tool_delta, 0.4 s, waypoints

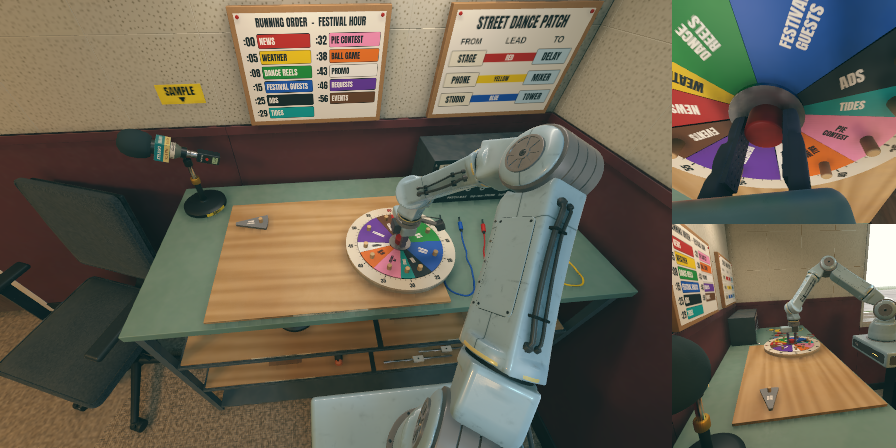R 202 644 567, -1 100 0, 12 1 -99, 30. Camera 702, 0 71 71, 100 0 0

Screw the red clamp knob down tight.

R511500499499500426515
